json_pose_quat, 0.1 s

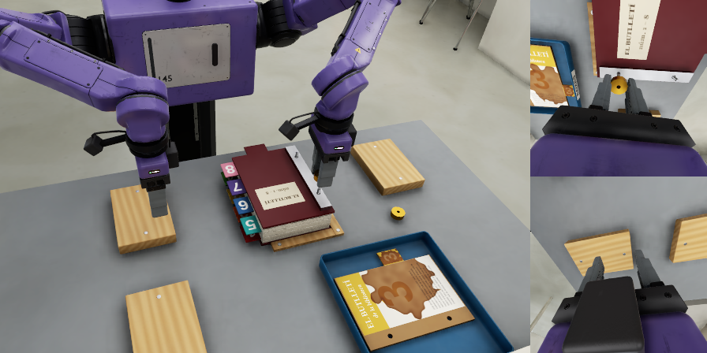R 470 -142 106, 0 0 -100, 100 0 0, 58. L 511 178 121, 0 0 -100, -99 12 0, 28. Base. Camera 1090 -183 726, -68 28 -68, 33 94 6
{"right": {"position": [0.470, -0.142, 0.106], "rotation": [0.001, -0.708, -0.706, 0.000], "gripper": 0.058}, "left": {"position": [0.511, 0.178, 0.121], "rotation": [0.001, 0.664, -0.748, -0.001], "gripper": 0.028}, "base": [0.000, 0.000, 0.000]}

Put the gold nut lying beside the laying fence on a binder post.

{"left": {"position": [0.511, 0.179, 0.098], "gripper": 0.000}}
